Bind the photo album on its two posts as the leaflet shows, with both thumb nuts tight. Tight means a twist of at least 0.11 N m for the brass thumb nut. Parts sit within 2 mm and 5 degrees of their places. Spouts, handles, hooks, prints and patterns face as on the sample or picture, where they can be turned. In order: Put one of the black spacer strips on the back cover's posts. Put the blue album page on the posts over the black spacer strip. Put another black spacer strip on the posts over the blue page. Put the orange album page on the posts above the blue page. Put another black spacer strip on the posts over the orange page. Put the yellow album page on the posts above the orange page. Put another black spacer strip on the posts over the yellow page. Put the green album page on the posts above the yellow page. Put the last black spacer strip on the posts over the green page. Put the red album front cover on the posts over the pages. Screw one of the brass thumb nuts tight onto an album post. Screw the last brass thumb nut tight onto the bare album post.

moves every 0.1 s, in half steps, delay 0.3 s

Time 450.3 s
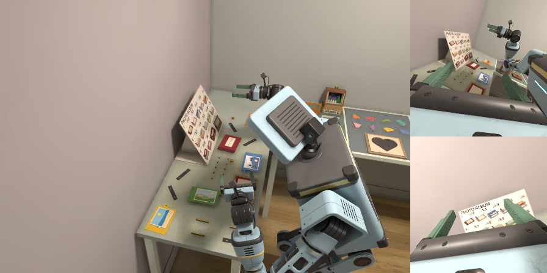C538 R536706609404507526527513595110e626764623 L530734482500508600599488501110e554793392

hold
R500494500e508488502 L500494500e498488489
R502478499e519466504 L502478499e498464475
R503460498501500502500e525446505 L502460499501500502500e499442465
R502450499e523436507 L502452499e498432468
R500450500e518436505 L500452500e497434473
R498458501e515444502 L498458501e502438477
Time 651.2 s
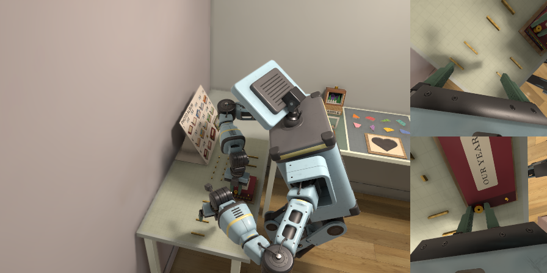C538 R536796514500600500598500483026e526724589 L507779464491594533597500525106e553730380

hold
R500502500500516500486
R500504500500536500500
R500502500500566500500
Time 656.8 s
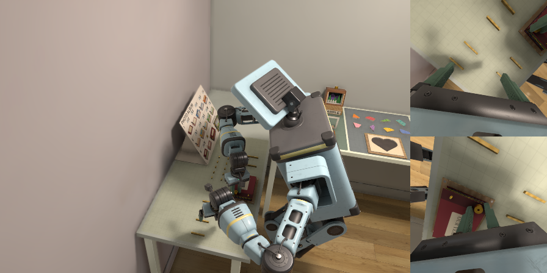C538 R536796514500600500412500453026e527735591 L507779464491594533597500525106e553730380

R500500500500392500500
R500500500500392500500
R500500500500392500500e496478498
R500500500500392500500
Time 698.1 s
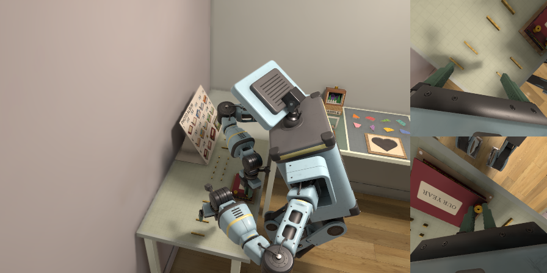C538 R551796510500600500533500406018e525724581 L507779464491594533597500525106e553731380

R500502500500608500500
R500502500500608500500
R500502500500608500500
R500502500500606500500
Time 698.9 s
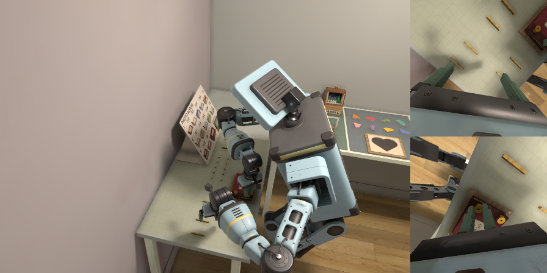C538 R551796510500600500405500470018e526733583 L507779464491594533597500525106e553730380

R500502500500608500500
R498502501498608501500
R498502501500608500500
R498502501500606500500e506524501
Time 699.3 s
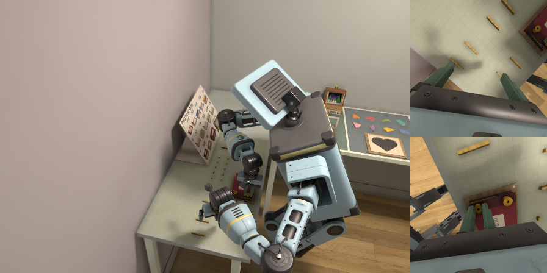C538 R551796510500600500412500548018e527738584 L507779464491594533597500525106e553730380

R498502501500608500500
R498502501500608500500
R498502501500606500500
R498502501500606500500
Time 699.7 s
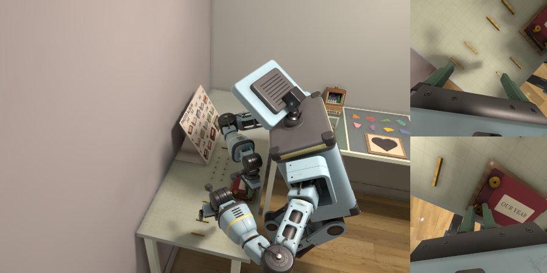C538 R551796510500600500474500597018e529744584 L507779464491594533597500525106e553730380

R498502501500608500500
R498502501500600500500e510526501
R498502501500562500500
R498502501500524500500
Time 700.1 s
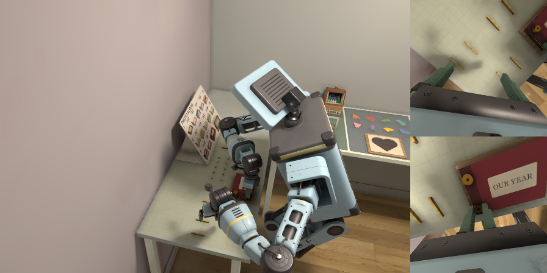C538 R551796509500600500552500586018e531751584 L507779464491594533597500525106e553730380

R499502503500504500500
hold
R500500500500500500500
hold
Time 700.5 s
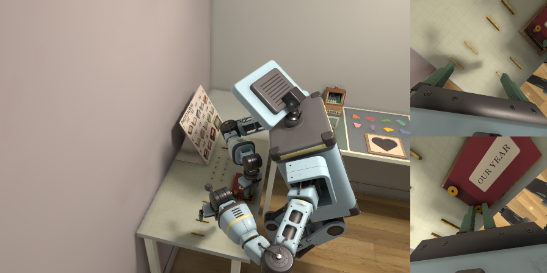C538 R551796509500600500581500559018e532753584 L507779464491594533597500525106e553730380

hold
hold
R498500501500482500510
R498500501500462500509
R498500501500432500500
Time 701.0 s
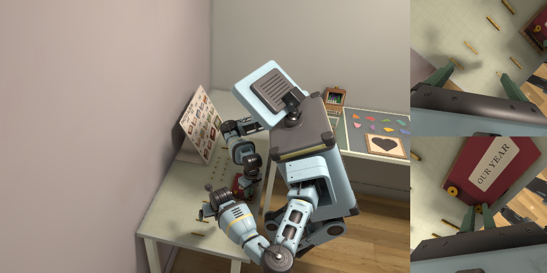C538 R551796509500600500581500559018e532753584 L507779464491594533597500525106e553730380

R500500500500406500500
R500500500500396500500
R500500500500392500500
R500500500500392500500
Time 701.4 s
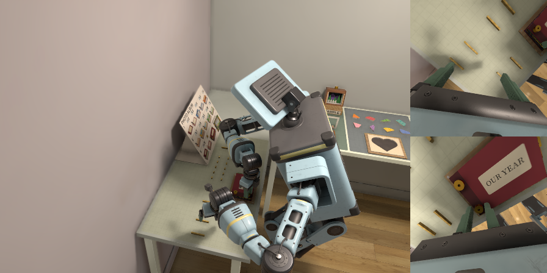C538 R551796510500600500553500585027e531751584 L507779464491594533597500525106e553730380

R502500499500392500500e489466498
R500500500500392500500
R499498498500392500500
R500500500500392500500
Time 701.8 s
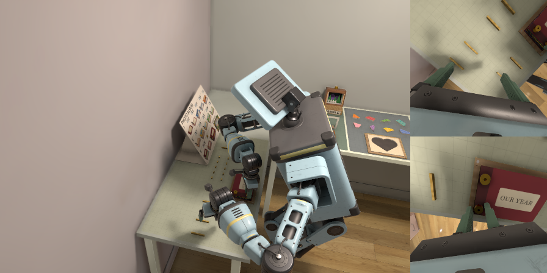C538 R551796510500600500465500594027e528743584 L507779464491594533597500525106e553731380

R500500500500392500500
R500500500500394500500
R500500500500392500500e496472498
R500500500500392500500
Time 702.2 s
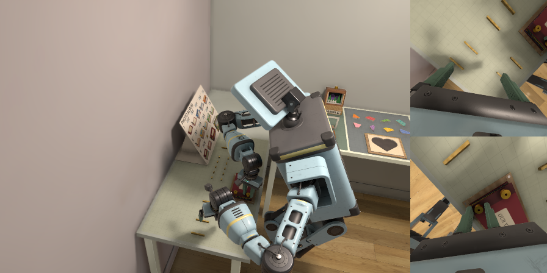C538 R551796510500600500408500539027e527737583 L507779464491594533597500525106e553731380

R500500500500392500500
R500500500500392500500
R500498500500392500500
R500500500500392500500
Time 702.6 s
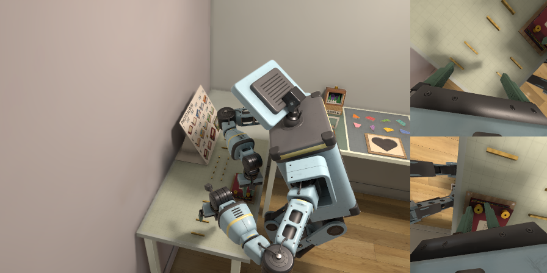C538 R551796510499600500408499460027e526732583 L507779464491594533597500525106e553730380

R500500500500392500500
R500500500500392500500
R500500500500392500500
R500500500500392500500e499476491
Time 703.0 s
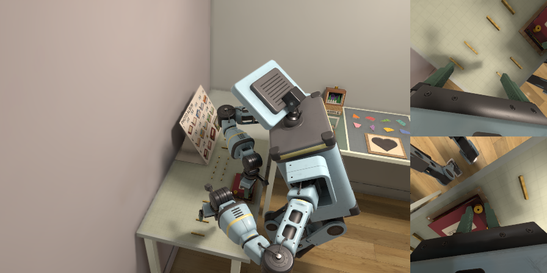C538 R551796510499600500465499406027e526728582 L507779464491594533597500525106e553730380

R499498498500392500500
R500498500500392500500
R500500500501392502500
R500502500501392502500
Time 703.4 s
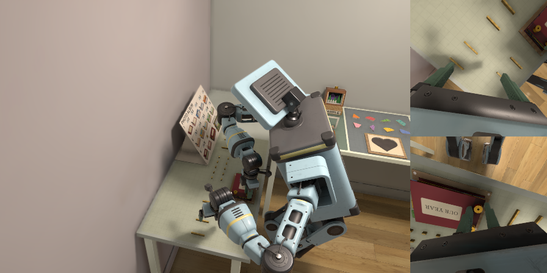C538 R551796510500600499545499411027e525723581 L507779464491594533597500525106e553730380

R500500500500392500500
R500498500500392500500
R500500500500400500500
R500500500500436500500
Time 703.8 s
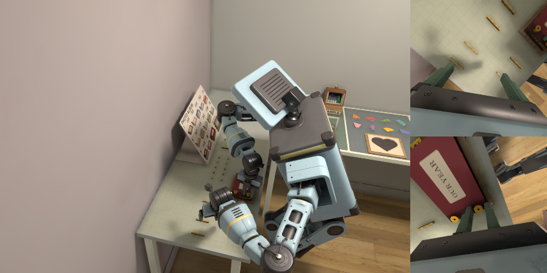C538 R551796510500600499596500471027e525720580 L507779464491594533597500525106e553730380

hold
R500500500501496502500
hold
hold
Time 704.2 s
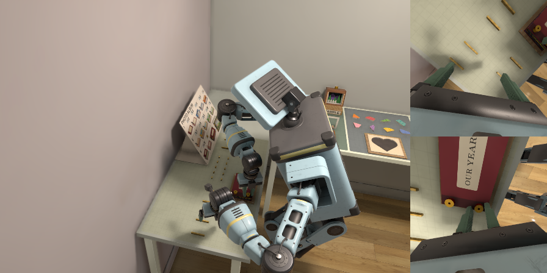C538 R551796510500600499598500519027e525719580 L507779464491594533597500525106e553730380

R500502500500516500485
R500502500499536498500e500498500
R500502500499568498500
R498502501500596500500
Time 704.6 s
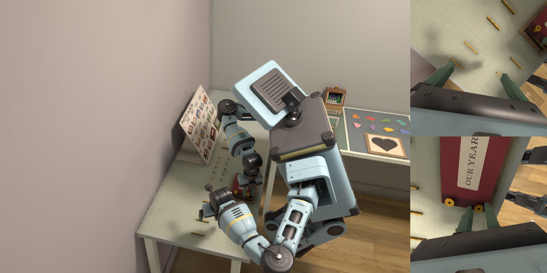C538 R551796510499600500599501515022e525719580 L507779464491594533597500525106e553730380

R498502501500608500500
R500502500500610500500
R500502500500610500500
R500502500499610498500
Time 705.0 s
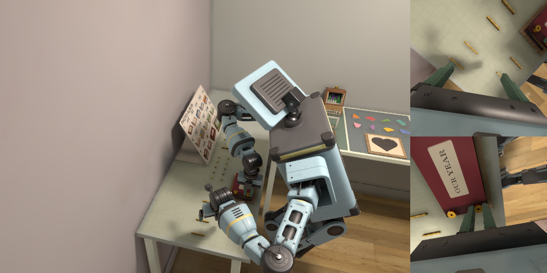C538 R551796510500600500588500453018e525721580 L507779464491594533597500525106e553731380

R500502500499610498500
R500502500499612498500
R500502500499612498500
R500502500500610500500e502516503
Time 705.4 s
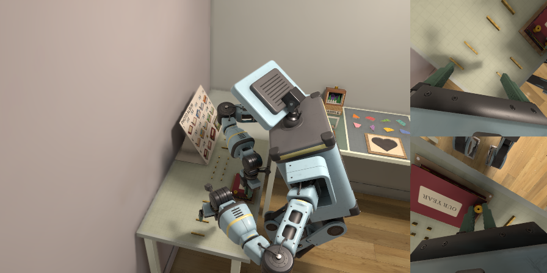C538 R551796510500600500525500403018e525725581 L507779464491594533597500525106e553731380

R502502499500610500500
R502502499500610500500
R500502500500610500500
R500502500498610501500
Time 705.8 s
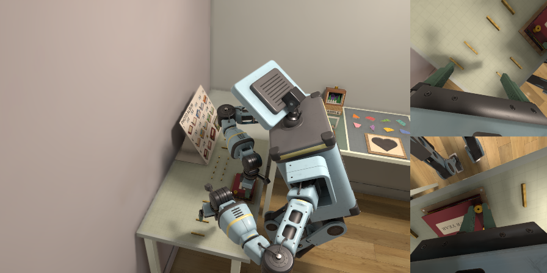C538 R551796510500600500445500416018e526729582 L507779464491594533597500525106e553730380

R499502498498612501500e502518503
R499502498500612500500
R499502498500612500500
R499502498498610501500
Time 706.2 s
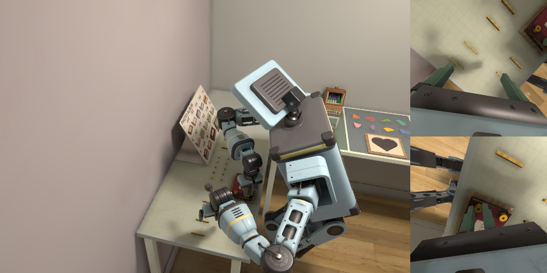C538 R551796510500600500404500474018e526733583 L507779464491594533597500525106e553730380

R499502498498610501500
R499502498500612500500
R497502499500612500500
R497502499498610501500
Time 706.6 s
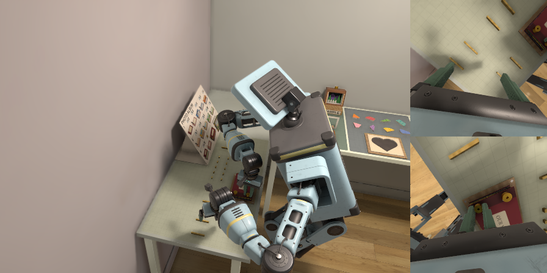C538 R551796510500600500422500562018e527739584 L507779464491594533597500525106e553730380

R498502501498610501500e508526505
R498502501500610500500
R498502501500610500500
R498502501500612500500
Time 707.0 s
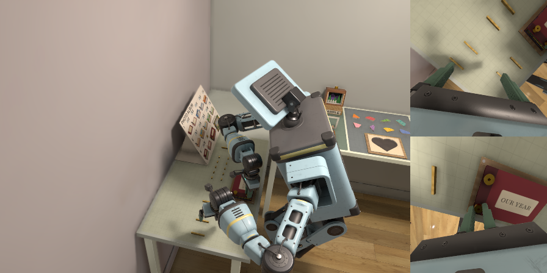C538 R551796509500600500493500600018e529745584 L507779464491594533597500525106e553730380

R498502501500612500500
R498502501500604500500
R498502501500564500500
R498502501500524500500
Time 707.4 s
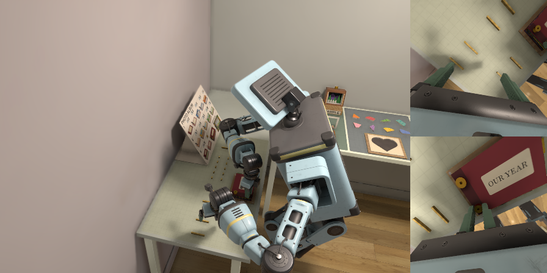C538 R551796509500600500569500572018e532752584 L507779464491594533597500525106e553730380

hold
hold
R498502501500482500510
R498500501500462500509
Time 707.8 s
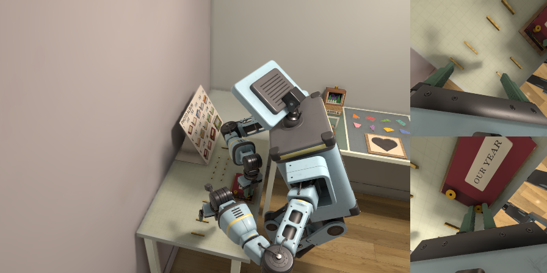C538 R551796509500600500587500549018e533755584 L507779464491594533597500525106e553730380

R498500501500434500500e489472502
R500500500500410500500
R500498500500398500500
R500498500500396500500
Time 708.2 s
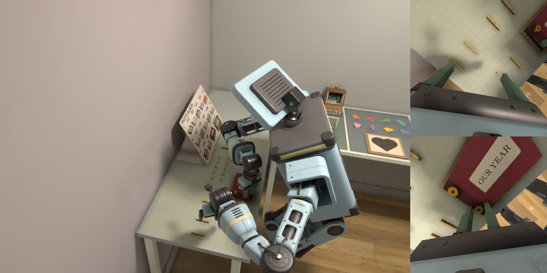C538 R551796510500600500570500571027e532752584 L507779464491594533597500525106e553730380

R502500499500396500500
R502500499500396500500
R500500500500396500500
R500500500500398500500
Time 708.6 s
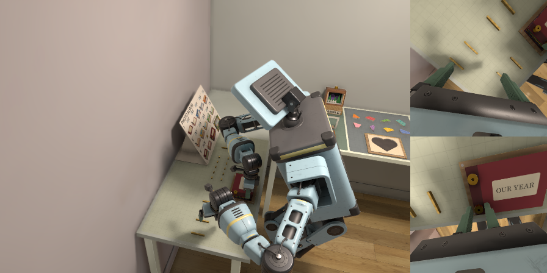C538 R551796510500600500501500600027e529746584 L507779464491594533597500525106e553730380

R500498500500396500500e492468498
R500500500500396500500
R499500498500396500500
R500500500500398500500
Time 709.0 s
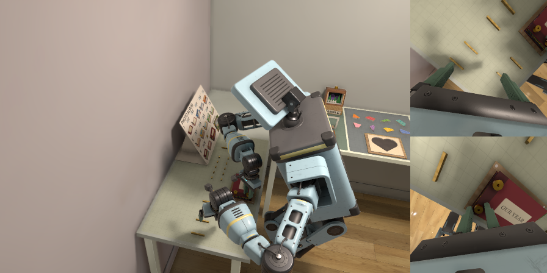C538 R551796510500600500430500571027e528740584 L507779464491594533597500525106e553730380

R500498500500396500500
R500498500500396500500
R500500500500396500500
R498500501500396500500e496474498
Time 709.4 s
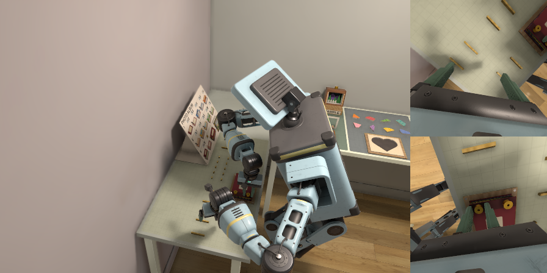C538 R551796510499600500400499502027e527735583 L507779464491594533597500525106e553730380

R500500500500396500500
R500500500500396500500
R500500500500396500500
R499500498500396500500
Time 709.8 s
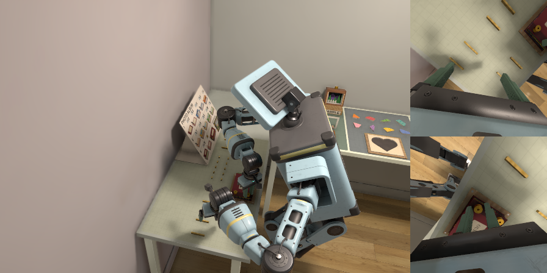C538 R551796510499600500422499438027e526731583 L507779464491594533597500525106e553730380

R500500500500396500500
R500500500500396500500
R500500500500396500500e498476494
R500500500501396502500
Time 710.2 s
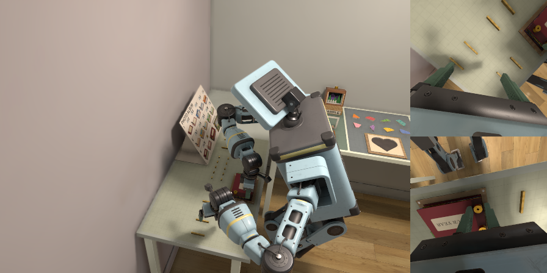C538 R551796510500600499498499400027e525726582 L507779464491594533597500525106e553730380

R500500500501396502500
R500500500500396500500
R499498498500396500500
R500498500500396500500
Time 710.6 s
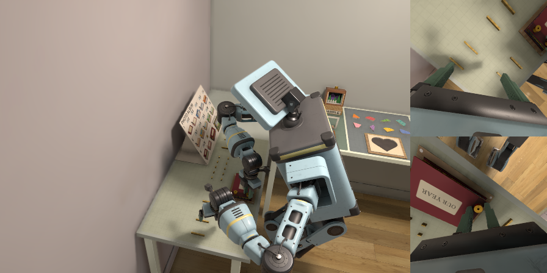C538 R551796510499600500562500421027e525723581 L507779464491594533597500525106e553731380

R500500500500396500500
R500500500501404502500
R500500500501440502500
hold
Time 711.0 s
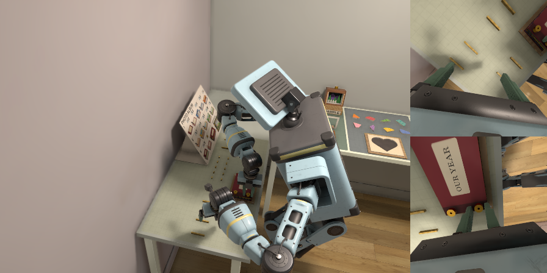C538 R551796510500600499599500488027e525720580 L507779464491594533597500525106e553731380

hold
hold
R500502500500516500485
R500502500500536500500e500500500
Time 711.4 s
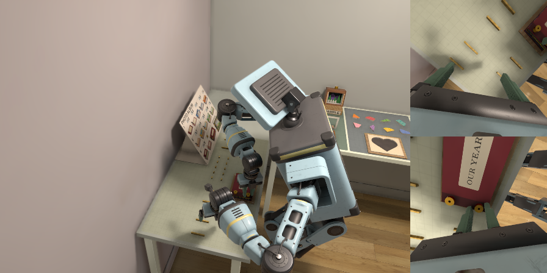C538 R551796510500600500597500524027e525719580 L507779464491594533597500525106e553731380

R500502500500568500500
R498502501500596500500
R498502501499608498500
R500502500500610500500
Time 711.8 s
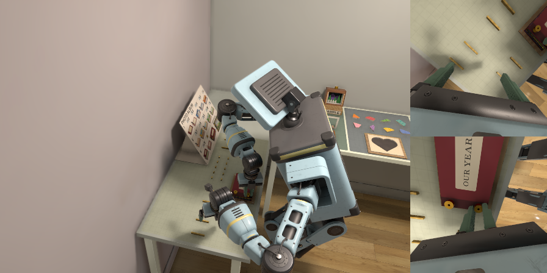C538 R551796510500600500600500497018e525719580 L507779464491594533597500525106e553730380

R500502500500612500500
R500502500500612500500e500514504
R500502500500612500500
R500502500499610498500
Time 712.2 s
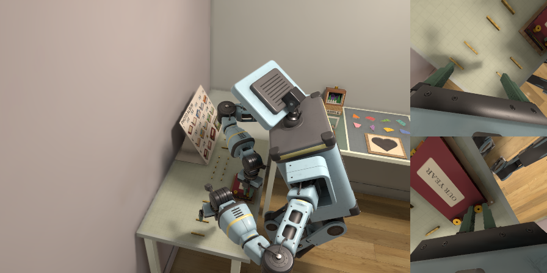C538 R551796510500600500566500425018e525723581 L507779464491594533597500525106e553731380

R500502500499612498500
R500502500500610500500
R500502500500610500500e500514504
R500502500500612500500
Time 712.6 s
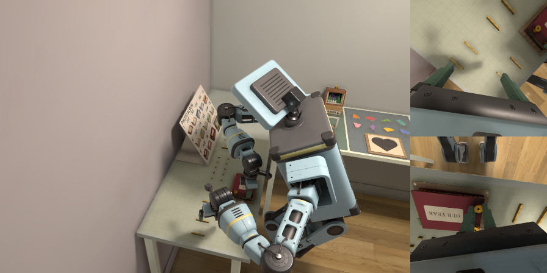C538 R551796510500600500499500400018e525726581 L507779464491594533597500525106e553730380

R500502500500610500500
R500502500498610501500
R500502500500612500500
R499502498500606500500
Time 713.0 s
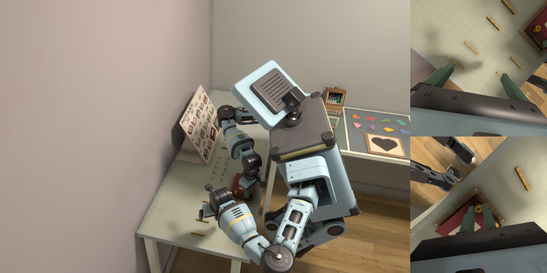C538 R551796510500600500419500441018e526730583 L507779464491594533597500525106e553730380

R499502498500580500500
R499502498498554501500
R499502498498540501500
R499502498500538500500
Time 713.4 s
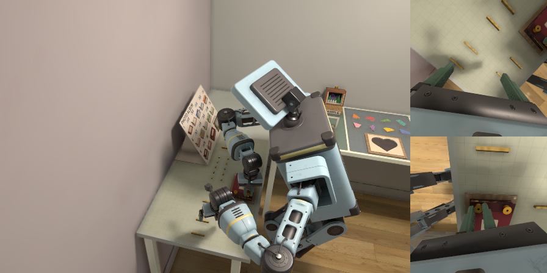C538 R551796510500600500401500510018e527735583 L507779464491594533597500525106e553730380

R499502498500538500500
R499502498500536500500
R499502498500536500500
R499502498498538501500
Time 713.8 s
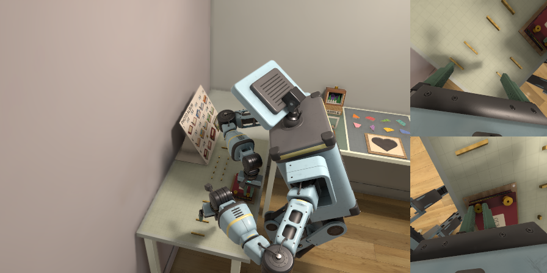C538 R551796510500600500408500539018e527737583 L507779464491594533597500525106e553730380

R497502499498538501500
R498502501500536500500e501504502
R498502501500536500500
R498502501500542500500
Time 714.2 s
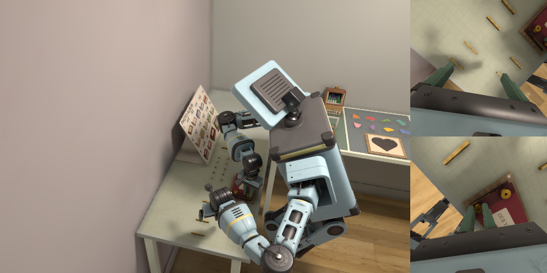C538 R551796510499600500420500560018e527739583 L507779464491594533597500525106e553730380

R498502501500568500500
R498502501500590500500
R498502501500578500500
R498502501500554500500
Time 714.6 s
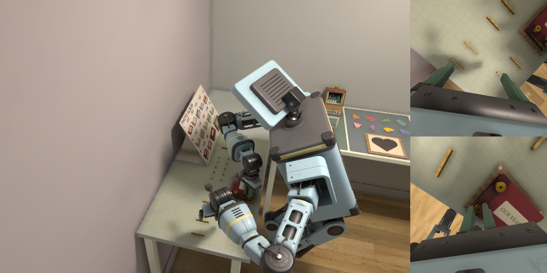C538 R551796510500600500450500587018e528742584 L507779464491594533597500525106e553730380

R498502501500540500500
R498502501500538500500
R498502501500538500500
R498502501500536500500
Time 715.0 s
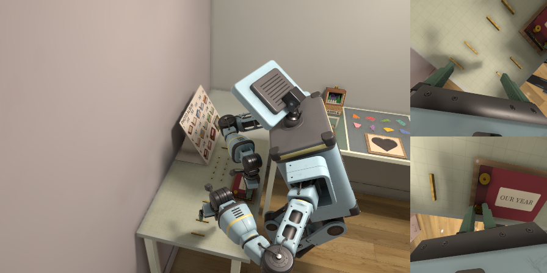C538 R551796509500600500490500600018e529745584 L507779464491594533597500525106e553730380

R498502501500536500500
R498502501500538500500e503506501
R498502501500538500500
R498502501500538500500
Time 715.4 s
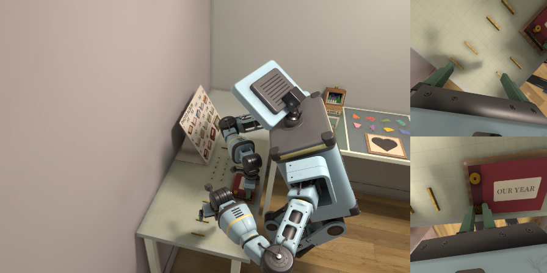C538 R551796509500600499521501598018e530748584 L507779464491594533597500525106e553730380

R498502501500536500500
R498502501500536500500
R499502503500538500500
R499502503500538500500
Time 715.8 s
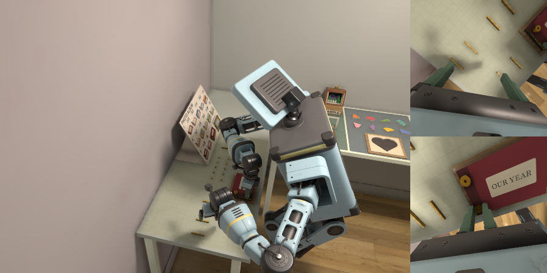C538 R551796509500600499544501590018e531749584 L507779464491594533597500525106e553730380

R498502501501538502500
R500500500500498500500
hold
hold
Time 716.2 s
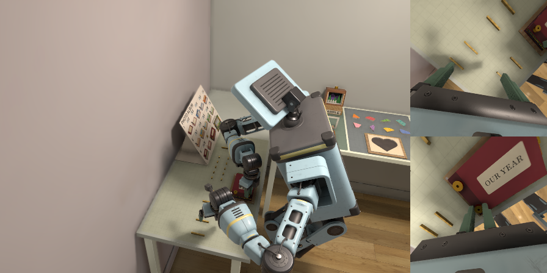C538 R551796510500600499569501572018e532752584 L507779464491594533597500525106e553730380

hold
hold
R500500500500536500500
R500500500500566500500
R500500500500550500500
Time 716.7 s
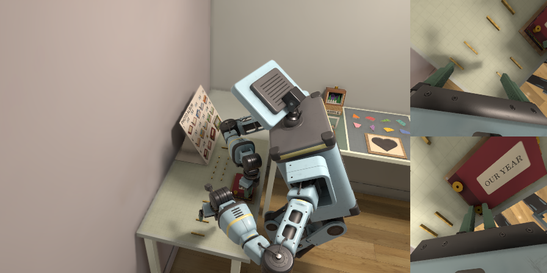C538 R551796510500600499564501577018e532752584 L507779464491594533597500525106e553730380

R500500500500520500504
hold
hold
hold
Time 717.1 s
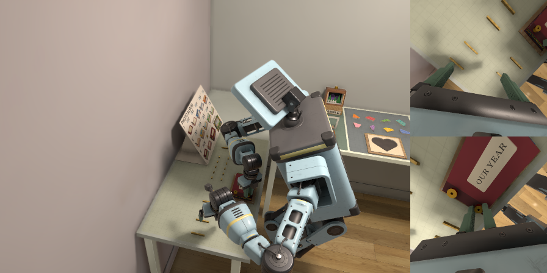C538 R551796510500600499585501553018e533755584 L507779464491594533597500525106e553730380

hold
R500500500500486500510
R500498500500466500508
R500498500500434500500
R500500500500406500500
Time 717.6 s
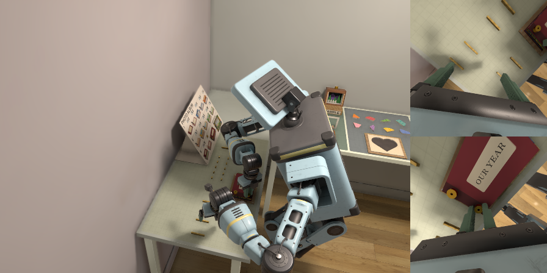C538 R551796510500600499584501554025e533755584 L507779464491594533597500525106e553730380

R500500500500396500500
R500500500498394501500e487462501
R499500498498392501500
R500500500500392500500
